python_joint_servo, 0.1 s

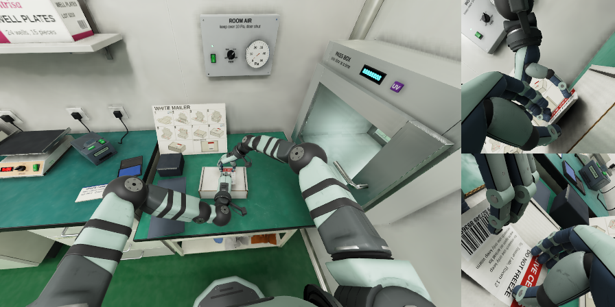R joints 95 12 35 50 -3 -45 -80, 614 -80 875, -5 3 -100, 25 97 2, 42, tips 12 13 104, 18 68 106, 3 67 104, -10 68 102. L joints 87 3 46 98 -19 81 -69, 533 -69 894, 64 -11 -76, -74 19 -64, 24, tips 13 -21 105, 18 -58 106, 4 -58 105, -11 -58 102. Torso joints 757. Base. Camera 132 -15 1492, 69 -12 -71, -17 -99 0
right.servo_j([1.665, 0.203, 0.606, 0.868, -0.058, -0.791, -1.403])
right.gripper.move(0.042)
right.move_thumb(0.012, 0.013, 0.104)
right.move_index(0.018, 0.068, 0.106)
right.move_middle(0.003, 0.067, 0.104)
right.move_ring(-0.010, 0.068, 0.102)
left.servo_j([1.515, 0.049, 0.797, 1.716, -0.333, 1.408, -1.203])
left.gripper.move(0.024)
left.move_thumb(0.013, -0.021, 0.105)
left.move_index(0.018, -0.058, 0.106)
left.move_middle(0.004, -0.058, 0.105)
left.move_ring(-0.011, -0.058, 0.102)
torso.move(0.757)
base.move(0.000, 0.000, 0.000)

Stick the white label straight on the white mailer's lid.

right.servo_j([1.644, 0.191, 0.604, 0.839, -0.053, -0.804, -1.401])
right.gripper.move(0.049)
right.move_thumb(0.013, 0.012, 0.105)
right.move_middle(0.002, 0.077, 0.107)
right.move_ring(-0.011, 0.069, 0.102)
left.servo_j([1.560, 0.064, 0.773, 1.807, -0.347, 1.458, -1.192])
left.move_ring(-0.011, -0.057, 0.102)
